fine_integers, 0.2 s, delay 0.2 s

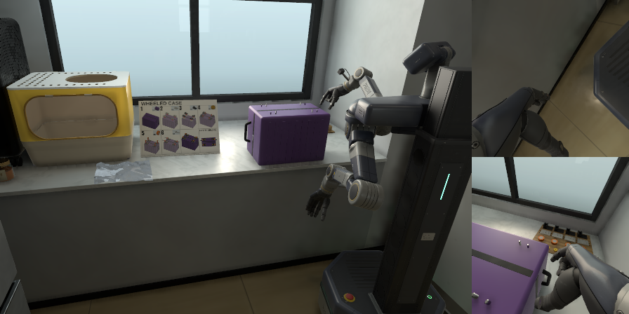R 565 203 950, -10 47 -88, 98 20 -1, 54, tips 15 0 125, 15 94 126, 6 44 74, -10 40 66, -21 39 59. L 128 305 540, -44 26 -86, -90 -4 44, 96, tips 15 12 123, 21 -106 124, 4 -106 125, -13 -107 122, -28 -104 102. Base. Camera -1102 754 1392, 91 -4 -41, -4 -100 3
56513,20292,95032,-17185,-21022,-4345,5405,1514,-40,12466,1531,9361,12561,613,4369,7403,-972,4005,6588,-2149,3895,5945,12813,30537,53984,20305,-20772,-7655,9600,1506,1206,12306,2108,-10569,12422,400,-10622,12529,-1252,-10688,12155,-2812,-10438,10221,0,0,0

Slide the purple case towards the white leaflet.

56690,20833,95121,-17001,-20957,-4572,5477,1520,-100,12457,1535,9396,12556,614,4370,7414,-975,4011,6571,-2109,3887,5875,12801,30542,53965,20306,-20770,-7656,9600,1506,1206,12306,2108,-10568,12423,400,-10622,12529,-1252,-10687,12155,-2812,-10438,10221,-1,0,0
